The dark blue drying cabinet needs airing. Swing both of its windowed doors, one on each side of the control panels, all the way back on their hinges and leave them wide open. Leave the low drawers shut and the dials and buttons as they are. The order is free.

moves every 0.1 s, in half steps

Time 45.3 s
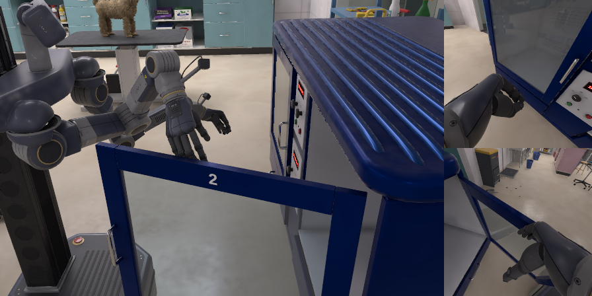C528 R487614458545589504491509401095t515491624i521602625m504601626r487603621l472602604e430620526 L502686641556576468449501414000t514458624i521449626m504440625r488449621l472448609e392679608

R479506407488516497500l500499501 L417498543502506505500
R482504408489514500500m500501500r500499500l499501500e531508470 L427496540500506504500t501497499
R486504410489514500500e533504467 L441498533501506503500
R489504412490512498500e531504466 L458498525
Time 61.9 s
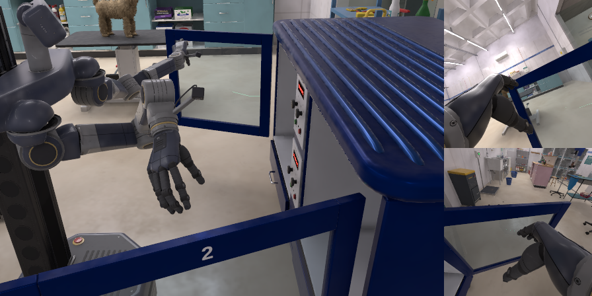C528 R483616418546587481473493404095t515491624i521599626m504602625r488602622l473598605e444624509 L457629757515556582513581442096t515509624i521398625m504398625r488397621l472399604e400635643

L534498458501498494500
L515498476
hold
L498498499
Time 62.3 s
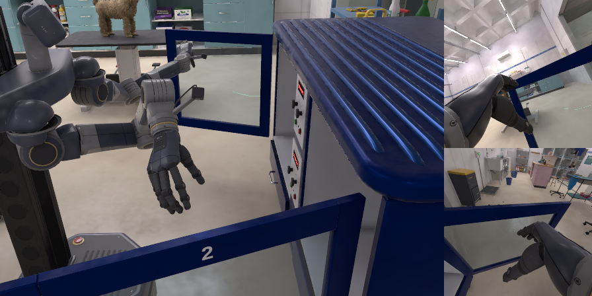C528 R483616418546587481473493404095t515491624i521599626m504602625r488602622l473598605e444624509 L462629752515555582516581443096t515509624i521398625m504398625r488397621l472399604e401638642

hold
hold
hold
hold
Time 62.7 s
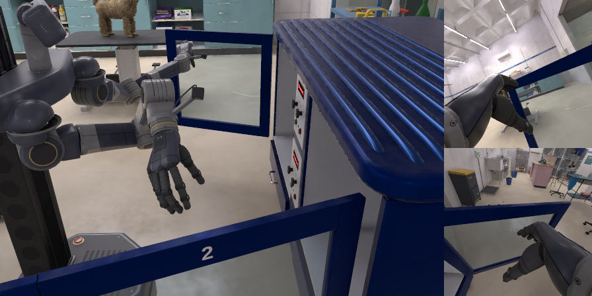C528 R483616418546587481473493404095t515491624i521599626m504602625r488602622l473598605e444624509 L462629752515555582516581443096t515509624i521398625m504398625r488397621l472399604e401638642

hold
hold
hold
hold
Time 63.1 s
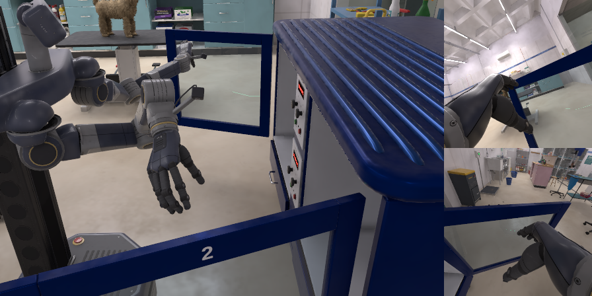C528 R483616418546587481473493404095t515491624i521599626m504602625r488602622l473598605e444624509 L462629752515555582516581443096t515509624i521398625m504398625r488397621l472399604e401638642

done
